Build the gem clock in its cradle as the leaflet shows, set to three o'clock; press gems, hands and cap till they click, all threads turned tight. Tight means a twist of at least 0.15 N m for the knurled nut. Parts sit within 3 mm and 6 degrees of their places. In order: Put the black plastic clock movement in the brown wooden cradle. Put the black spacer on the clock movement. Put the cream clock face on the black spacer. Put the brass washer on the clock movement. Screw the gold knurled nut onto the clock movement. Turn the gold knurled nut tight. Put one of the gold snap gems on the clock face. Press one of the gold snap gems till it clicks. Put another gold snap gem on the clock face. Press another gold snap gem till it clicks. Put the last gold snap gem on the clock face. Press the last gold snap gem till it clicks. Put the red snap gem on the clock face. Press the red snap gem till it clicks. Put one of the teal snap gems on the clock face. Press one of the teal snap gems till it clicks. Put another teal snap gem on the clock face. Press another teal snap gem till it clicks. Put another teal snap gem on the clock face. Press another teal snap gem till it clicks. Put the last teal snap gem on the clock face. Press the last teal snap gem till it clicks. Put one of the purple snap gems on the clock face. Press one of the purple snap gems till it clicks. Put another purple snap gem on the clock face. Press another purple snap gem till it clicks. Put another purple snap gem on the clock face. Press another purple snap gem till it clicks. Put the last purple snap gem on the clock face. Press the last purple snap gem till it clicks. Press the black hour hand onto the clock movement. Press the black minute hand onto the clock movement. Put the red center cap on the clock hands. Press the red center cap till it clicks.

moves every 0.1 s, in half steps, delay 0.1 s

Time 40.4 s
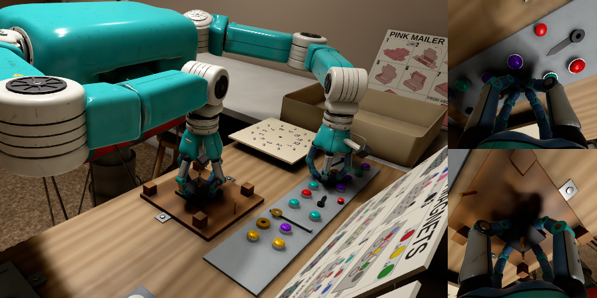C527 R493596395500600500425500566051t500469622i532500623m500533622r468500623e450540336 L562601416500600500463500407015t500513621i515500622m500485622r484500622e558545488

Ri483496495r516496495 Lt500496498i491500496m500510496r510500495
Ri483496495r516496495 Lt500495498i490500495m500511495r511500495
Ri483496495r516496495 Lt500494497i488500494m500512494r513500494
Ri483496495r516496496 Lt500493496i487500493m500513493r514500493
Ri483496495r516496496 Lt500492496i486500493m500514492r515500492
Ri483496495r516496496
Ri483496495r516496495
Ri483496495r516496495
Rt500508498i486497496m500488497r513497497
Rt500503499i495499499m500495499r505499499
Rt500499500i501500500m500501500r499500500
Rt500498500i502500500m500502500r498500500
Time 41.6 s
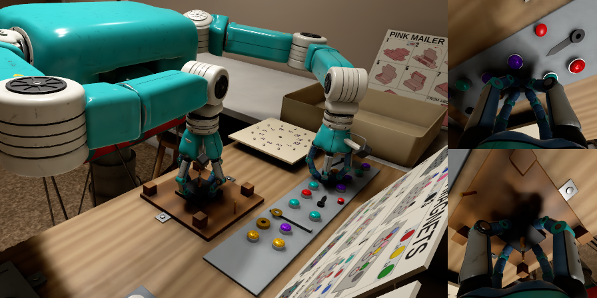C527 R493596395500600500425500566052t500468623i533500623m500534623r467500623e450540336 L562601416500600500463500407015t500513622i514500622m500485622r484500622e558545488

Rt500497500i503500500m500503500r497500500
Rt500496500i504500500m500504500r496500500
Rr496500500
Ri504500500m500501500r495500500
R500496500t500498500r497500500 L500502500
R500484500 L500494500
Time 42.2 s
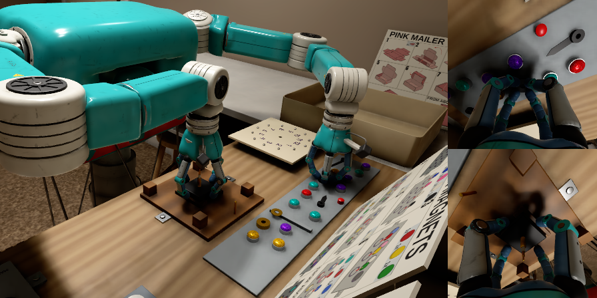C527 R493596395500600500425500566061t500464623i538500623m500538623r462500623e451540336 L562601416500600500463500407015t500513622i514500622m500485622r484500622e558545488

R500470500m500500501 L497484501
R499448502t500499500m500501500 L487470498
R497428501 L469460493
R493424493501496498500 L443460485
R486430481504492498500 L418464477
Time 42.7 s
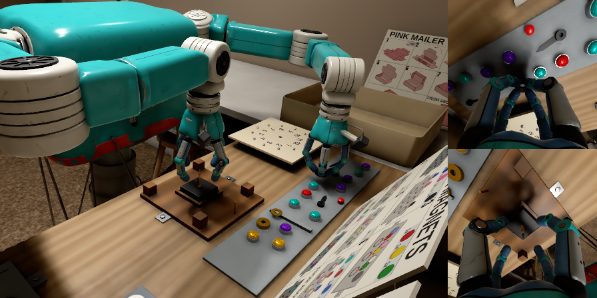C527 R493584395500600500424500565063t500462623i539500623m500539623r461500623e450535336 L558595415500600500463500407015t500513622i514500622m500485622r484500622e558543488

R468446458507482493500 L403470472500502500500
R452464440511472488500 L398472471
R441480423512466486500 L395474469
R437486415513464485500 L394474470
R435488414513462482500 L397474473500502500500
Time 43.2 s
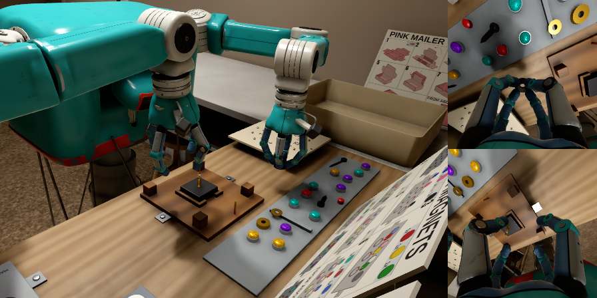C527 R482574380509599509412504546063t500462623i539500623m500539623r461500623e431531324 L531588407500600500462500407015t500513622i514500622m500485622r484500622e554540477

R434488413511462481500 L397474470
R434488413509462480500 L397476470
R434488413509464480500 L397478470
R438488418508464478500 L404484473501502503500
R443488421505466479500 L414492477
